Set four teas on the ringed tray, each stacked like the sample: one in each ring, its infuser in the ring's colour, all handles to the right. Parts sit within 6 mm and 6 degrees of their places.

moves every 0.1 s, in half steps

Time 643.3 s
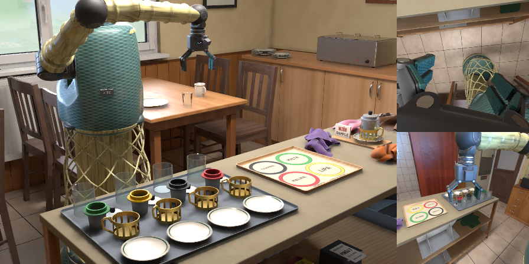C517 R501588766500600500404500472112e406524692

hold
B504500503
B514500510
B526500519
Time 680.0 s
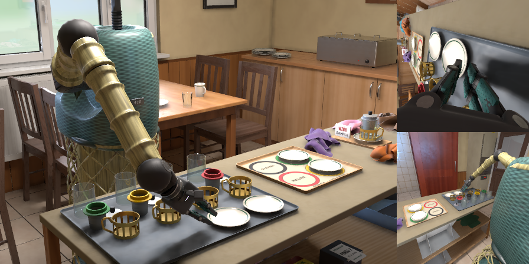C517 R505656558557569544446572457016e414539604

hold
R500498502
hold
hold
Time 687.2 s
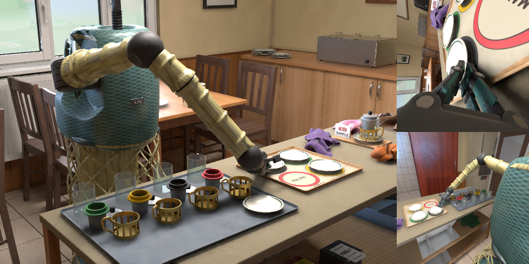C517 R561664670533547582483588456010e460550626

hold
hold
hold
hold
hold
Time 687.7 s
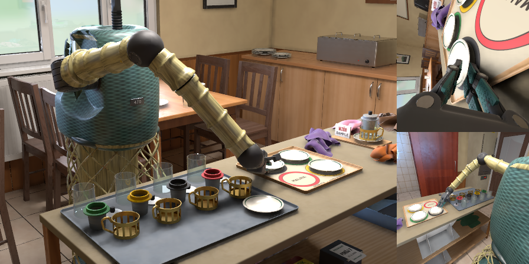C517 R561663670533547582483588456015e460549627

R497498492
R491490483
R490468473
R489444469
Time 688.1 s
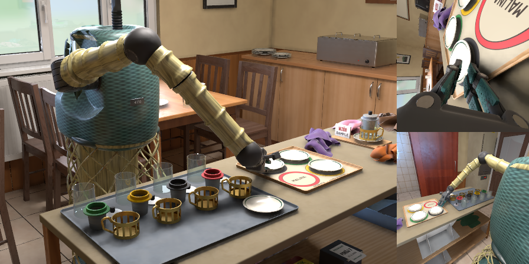C517 R560659666533547582483588456016e458547626

R487428457498502502500e474440504
R485424440494506503500e468432505
R480440412492508503500e463444498
R473462391490510503500
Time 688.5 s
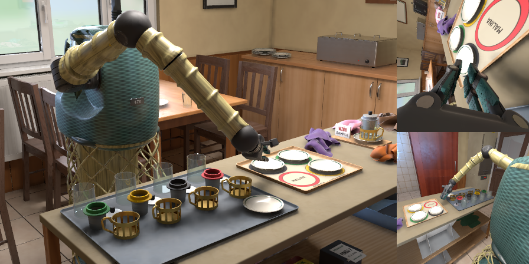C517 R556645650536551578479586453016e451534626

R473482377491510505500
R473492377491510505500
R471502377489510506500
R471504377489510506500e481506485
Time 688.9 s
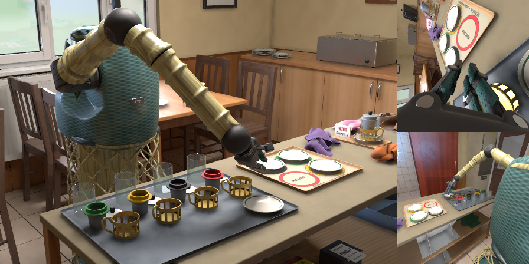C517 R549643623539559571472581449016e444532622

R471506379491510505500e488512486
R473506377491512505500
R473510377489512506500
R471518379489510508500
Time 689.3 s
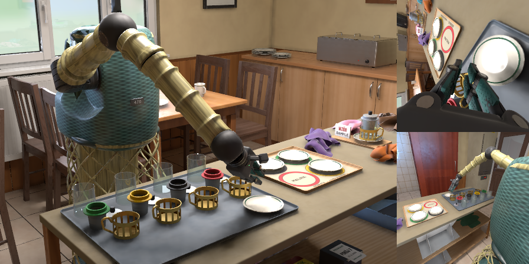C517 R543645597542565563464576446016e440536618

R472528387491510507500
R477538400493508505500
R483542430494506503500
R492542461
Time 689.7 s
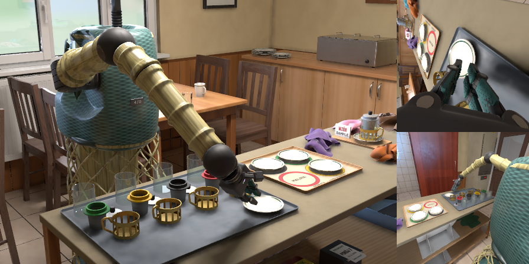C517 R538653578543569558459572445016e439546613

R498532484
R499518496
R500508500
hold
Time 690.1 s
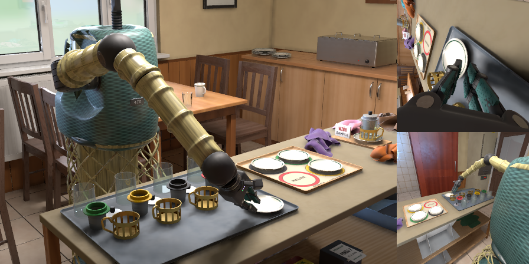C517 R538656576543569558458572445016e440550612

hold
hold
hold
R505512509
R511526517
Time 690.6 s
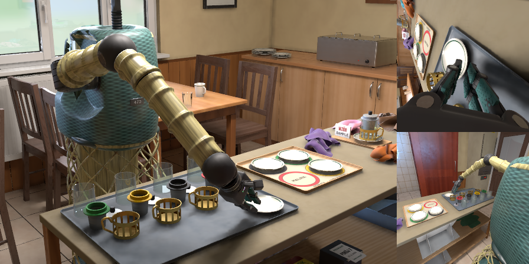C517 R538658578543569558458572445016e440550612

R511532521
R511526517
R510516515
R510508513e514500510
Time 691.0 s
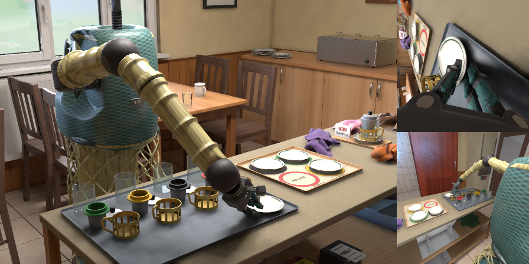C517 R541663581543569558458572445016e442553612

R508504511e509496509
R505502509
hold
hold
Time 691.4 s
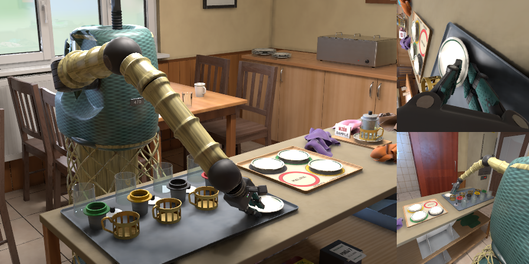C517 R542664582543569558458572445016e444553613

R500500500500500500484
hold
R500498500
hold
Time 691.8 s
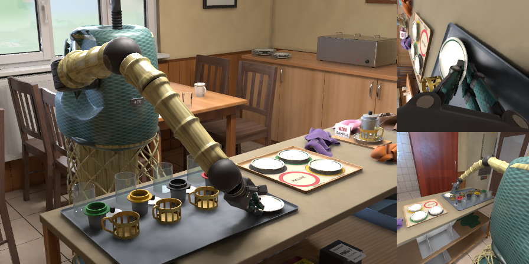C517 R542663582543569558459573445008e444553613

hold
hold
R500490500505500495500
R500476502515500490500
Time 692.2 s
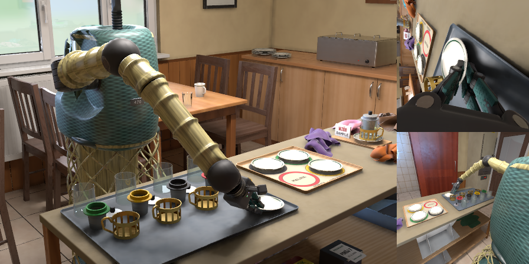C517 R542661582545565561461576448007e443554612

R500458502527500480500
R505446507533500475500
R520446527524496482500
R541454554511492492500
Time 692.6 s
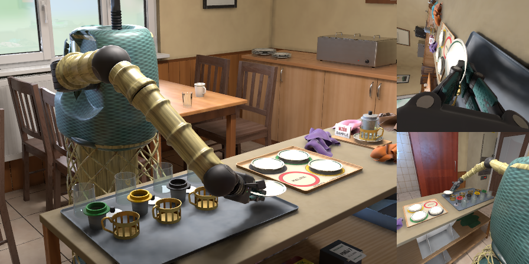C517 R545652586551547572473588461006e436558607

R563466583504490499500
R574484600500488500500
R577496606500484500500e566500545
R577502606502484500500e568508548
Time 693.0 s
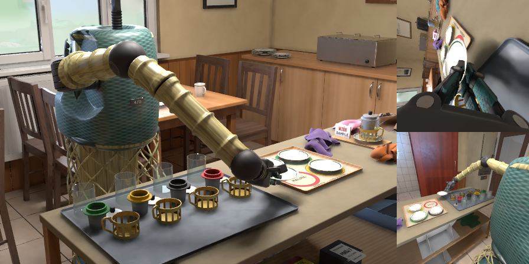C517 R561649607543547577476588459006e447556615

R577506607502486500500
R577508606500486498500
R574510602500486498500
R569512593502488500500
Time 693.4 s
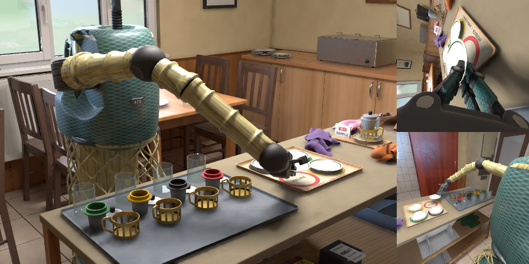C517 R577651629535547581481588457006e462560625

R556514574502492500500
R538514551500496498500
R520512527
R508510513
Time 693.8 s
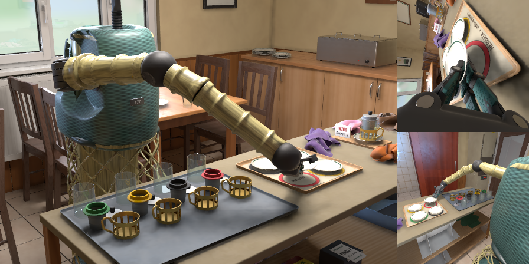C517 R585654639533547582483588456006e469566631

R503506504
hold
hold
hold
R502508500
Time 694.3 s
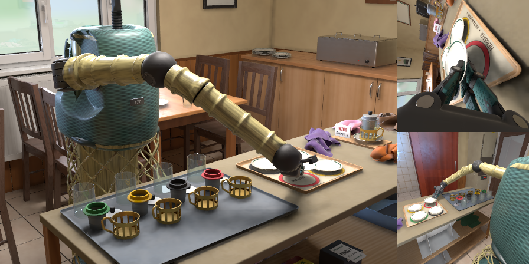C517 R585654639533547582483588456006e470566631

R504518501
R505524503
R502526502
R500526502
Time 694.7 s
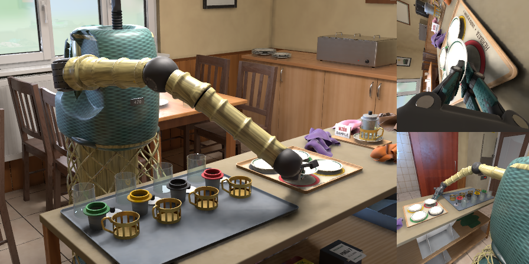C517 R586659640533547582483588456006e471571632

R500522500
R500520500
R500516500
R500510502
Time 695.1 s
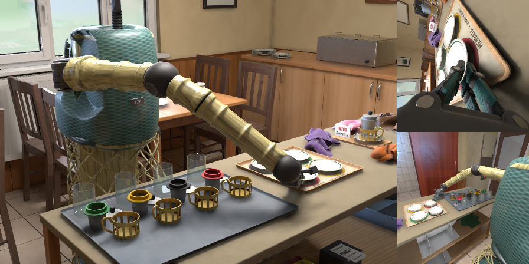C517 R586664640533547582483588456006e471575632

R500504500
R500502500
hold
hold
R500496502500500500510
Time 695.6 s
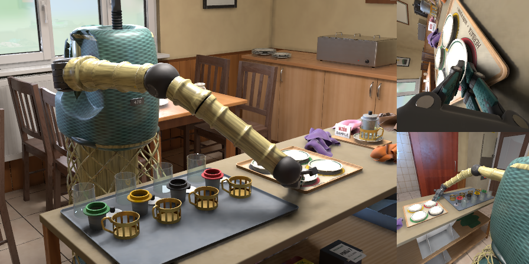C517 R586665640533547582483588456006e472576632

R501494504
R501494504
hold
hold
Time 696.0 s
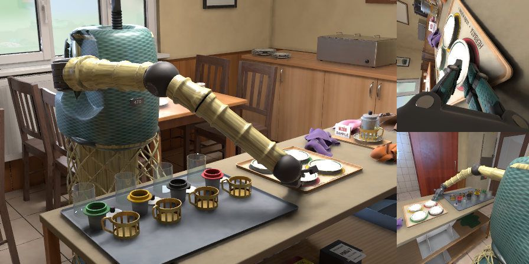C517 R586664640533547582483588456015e472574632

hold
hold
R497498492e504500501
R493490483
R490472475
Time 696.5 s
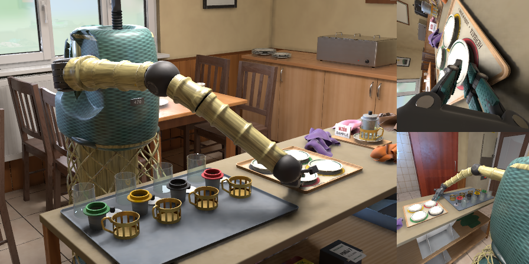C517 R585663639533547582483588456016e472574632

R484456472
R465450473494496503500
R445452472489494506500
R420452464479488507500
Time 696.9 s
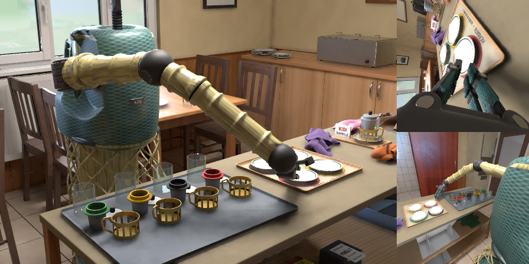C517 R578653633530551580482586452016e467562629

R400454453469484511540
R393454450461482512540e469372521
R389456448459480512540e471374535
R389458448459478510540e470382541
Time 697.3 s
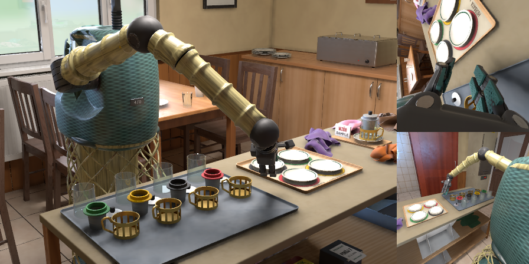C517 R556644623517572567483570430056e459535632

R389458446459478510536e469388545
R388458444459480508500e467392550
R389458446458480506500
R389458448456480505500
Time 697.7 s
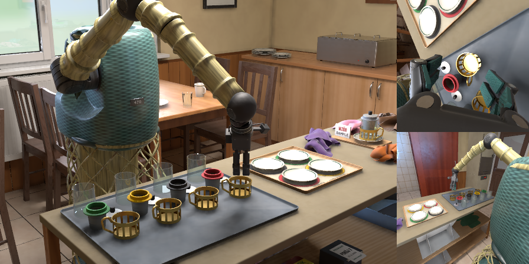C517 R532635611506589545492545411092e450512642

R391458446456480505500
R389458446458480504500
R391460448458480502500e462420567
R395460449464482500500e461428561
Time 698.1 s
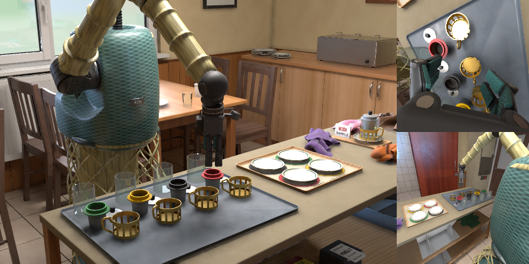C517 R508627600500599516504516401092e441493654

R404462454470486501500e459442547
R424470463480490501500e464460528
R446482476
R467490485496498501500
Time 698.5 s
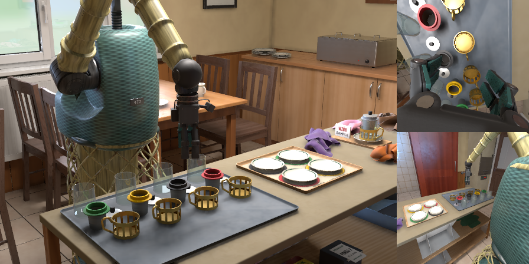C517 R492620593501600501512501401092e432484660

R484494490
R493496497
hold
hold
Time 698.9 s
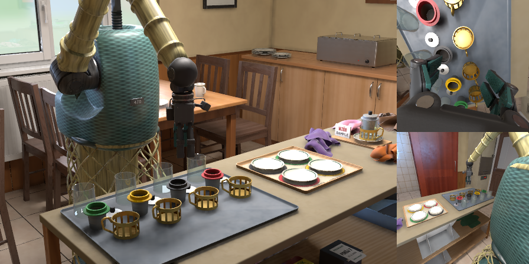C517 R489620591500600500512500401092e431483660

hold
B500500505
B500500518
R502500502 B500500536
